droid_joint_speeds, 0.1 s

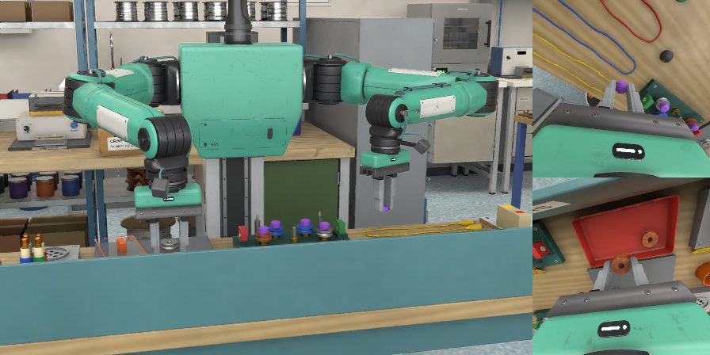R joints 92 19 -99 47 -83 85 -155, 794 -210 91, -1 1 -100, 5 -100 -1, 35. L joints 86 55 -89 114 87 -89 87, 531 265 88, 0 0 -100, 49 -87 0, 21. Torso joints 642. Base. Camera 1965 -222 500, -96 15 -23, 15 99 0

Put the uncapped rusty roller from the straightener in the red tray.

[-0.21, -0.12, -0.01, -0.37, -0.04, -0.16, -0.24, 1.00, 0.00, 0.00, 0.00, 0.00, 0.00, 0.00, 0.00, 1.00, 0.001, 0.000, 0.000, 0.00]
